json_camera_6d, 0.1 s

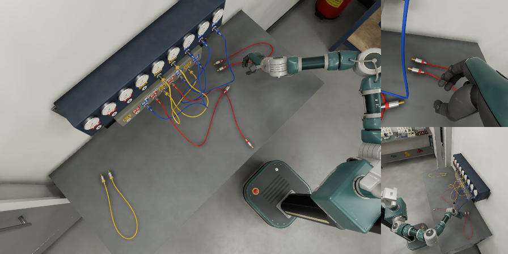R 273 -283 1286, -24 31 92, -24 -94 26, 25, tips 15 27 124, 24 67 125, 6 67 125, -10 40 66, -21 39 59. Base. Camera 1322, 0 -22 -97
{"arm": {"position": [0.273, -0.283, 1.286], "rotation": [-0.939, 0.160, -0.304, -0.242, -0.936, 0.255], "gripper": 0.025, "thumb": [0.015, 0.027, 0.124], "index": [0.024, 0.067, 0.125], "middle": [0.006, 0.067, 0.125], "ring": [-0.010, 0.040, 0.066], "little": [-0.021, 0.039, 0.059]}, "base": [0.000, 0.000, 0.000]}

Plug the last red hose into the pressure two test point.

{"arm": {"position": [0.257, -0.292, 1.304], "rotation": [-0.907, 0.355, -0.228, -0.399, -0.898, 0.186], "gripper": 0.025, "thumb": [0.015, 0.026, 0.124], "index": [0.024, 0.067, 0.125], "middle": [0.006, 0.067, 0.125], "ring": [-0.010, 0.041, 0.066], "little": [-0.021, 0.039, 0.059]}, "base": [0.000, 0.000, 0.000]}
